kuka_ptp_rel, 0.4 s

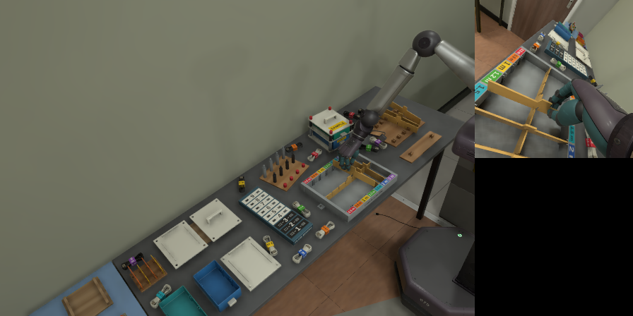R joints -4 70 31 92 50 14 -120, 463 339 80, -2 7 -100, 9 99 7, 0, tips 14 38 124, 24 51 125, 7 53 126, -11 43 56, -22 42 51. Torso joints 826. Base. Camera -277 1386 1298, 63 -41 -66, -63 -77 -12

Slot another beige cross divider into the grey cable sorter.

PTP_REL {A1 2.19, A2 2.06, A3 2.94, A4 0.82, A5 -0.34, A6 -3.44, A7 -3.05}
